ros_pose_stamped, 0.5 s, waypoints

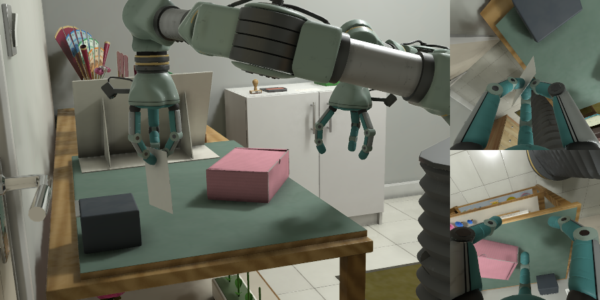R 444 -17 142, 5 10 -99, -22 97 9, 87, tips 0 -52 147, 45 25 146, -45 26 147. L 571 436 204, 0 4 -100, 77 -64 -2, 0, tips 0 9 147, 7 -4 146, -5 -1 143. Base. Camera -168 1096 439, 64 -73 -23, -76 -65 -4
right_pose: {position: {x: 0.4439, y: -0.0174, z: 0.1415}, orientation: {x: -0.110, y: 0.992, z: 0.048, w: 0.030}}
right_gripper: {position: 0.0874}
right_thumb: {thumb_x: 0.0000, thumb_y: -0.0517, thumb_z: 0.1465}
right_index: {index_x: 0.0447, index_y: 0.0254, index_z: 0.1463}
right_middle: {middle_x: -0.0450, middle_y: 0.0260, middle_z: 0.1467}
left_pose: {position: {x: 0.5711, y: 0.4355, z: 0.2044}, orientation: {x: -0.905, y: -0.424, z: -0.008, w: 0.015}}
left_gripper: {position: 0.0000}
left_thumb: {thumb_x: 0.0000, thumb_y: 0.0092, thumb_z: 0.1468}
left_index: {index_x: 0.0070, index_y: -0.0044, index_z: 0.1458}
left_middle: {middle_x: -0.0049, middle_y: -0.0007, middle_z: 0.1430}
base: {forward: 0.0000, left: 0.0000, turn_left: 0.000}

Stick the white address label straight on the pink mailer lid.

right_pose: {position: {x: 0.4442, y: -0.0173, z: 0.1414}, orientation: {x: -0.110, y: 0.992, z: 0.048, w: 0.030}}
right_gripper: {position: 0.0876}
right_thumb: {thumb_x: 0.0000, thumb_y: -0.0526, thumb_z: 0.1465}
right_index: {index_x: 0.0447, index_y: 0.0250, index_z: 0.1469}
right_middle: {middle_x: -0.0453, middle_y: 0.0262, middle_z: 0.1467}
left_pose: {position: {x: 0.5714, y: 0.4356, z: 0.2043}, orientation: {x: -0.905, y: -0.424, z: -0.008, w: 0.015}}
left_thumb: {thumb_x: 0.0000, thumb_y: 0.0022, thumb_z: 0.1426}
left_index: {index_x: -0.0018, index_y: 0.0014, index_z: 0.1401}
left_middle: {middle_x: -0.0015, middle_y: -0.0009, middle_z: 0.1426}
base: {forward: 0.0037, left: -0.0104, turn_left: 0.017}
